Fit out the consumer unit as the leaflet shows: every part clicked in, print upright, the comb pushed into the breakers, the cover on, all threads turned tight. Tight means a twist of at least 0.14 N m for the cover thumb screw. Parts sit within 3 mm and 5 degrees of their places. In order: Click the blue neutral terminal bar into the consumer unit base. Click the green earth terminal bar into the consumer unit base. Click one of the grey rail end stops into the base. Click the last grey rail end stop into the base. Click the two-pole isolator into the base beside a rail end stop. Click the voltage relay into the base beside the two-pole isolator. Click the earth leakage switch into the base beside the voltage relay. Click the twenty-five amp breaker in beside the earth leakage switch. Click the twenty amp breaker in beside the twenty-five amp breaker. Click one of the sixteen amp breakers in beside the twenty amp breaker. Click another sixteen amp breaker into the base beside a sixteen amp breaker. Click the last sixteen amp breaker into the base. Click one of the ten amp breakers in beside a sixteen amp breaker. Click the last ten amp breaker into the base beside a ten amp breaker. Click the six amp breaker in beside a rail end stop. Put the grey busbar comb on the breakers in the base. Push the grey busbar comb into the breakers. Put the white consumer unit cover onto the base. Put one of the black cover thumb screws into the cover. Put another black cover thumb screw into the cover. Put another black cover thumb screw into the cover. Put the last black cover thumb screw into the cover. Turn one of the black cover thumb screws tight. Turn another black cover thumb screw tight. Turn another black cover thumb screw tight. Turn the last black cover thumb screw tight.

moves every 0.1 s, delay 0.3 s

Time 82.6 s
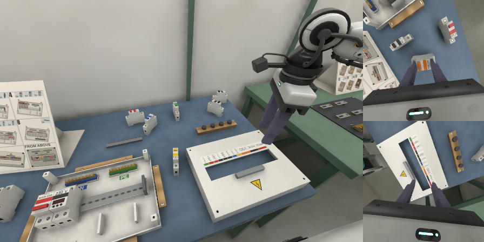C542 R562579324500600500526500596055e624525283 L357598272500600500491500400044e367533197

L527478507500528500500
L534489509501534499500
L537497509501538499500
L538500510500539499500
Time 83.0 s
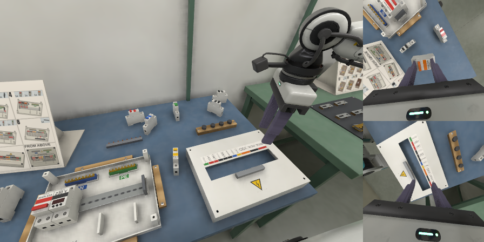C542 R562579324500600500526500596055e624525283 L362580273500600501475500403044e367529200

L538500510500538499500e501491513
L539499510501538498500e501492513
L539499509501539498500e502494518
L538500510500539499500
